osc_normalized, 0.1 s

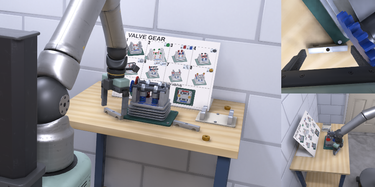R 575 4 34, 0 0 -100, -53 -85 0, 110. Camera -808 -461 545, 92 24 -29, 28 -96 8

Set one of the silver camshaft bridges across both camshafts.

[-0.001, 0.000, -0.029, 0.000, 0.000, 0.000, -0.99]
